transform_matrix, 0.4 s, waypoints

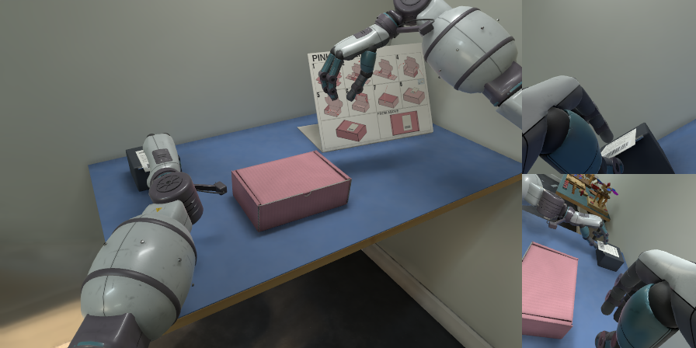R 919 -237 226, 5 13 -99, 39 91 14, 24, tips 21 36 153, 30 80 155, 6 80 154. L 1037 220 88, 77 -1 -64, -64 0 -77, 12, tips 21 -35 153, 23 -81 155, 9 -55 93. Base. Camera 252 357 541, 74 -40 -54, -47 -88 0
right matrix: -0.918 0.392 0.055 0.919 0.396 0.909 0.131 -0.237 0.002 0.142 -0.990 0.226; gripper: 0.024; thumb: 0.021 0.036 0.153; index: 0.030 0.080 0.155; middle: 0.006 0.080 0.154
left matrix: -0.010 -0.642 0.766 1.037 -1.000 0.001 -0.012 0.220 0.007 -0.766 -0.642 0.088; gripper: 0.012; thumb: 0.021 -0.035 0.153; index: 0.023 -0.081 0.155; middle: 0.009 -0.055 0.093
base: 0.000 0.000 0.000

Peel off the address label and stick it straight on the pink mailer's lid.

right matrix: -0.918 0.392 0.055 0.919 0.396 0.909 0.131 -0.237 0.001 0.142 -0.990 0.226; gripper: 0.025; thumb: 0.021 0.035 0.153; index: 0.030 0.081 0.155
left matrix: -0.009 -0.641 0.767 1.036 -1.000 0.000 -0.012 0.219 0.007 -0.767 -0.641 0.088; gripper: 0.009; thumb: 0.021 -0.039 0.153; index: 0.023 -0.078 0.155; middle: 0.008 -0.055 0.093
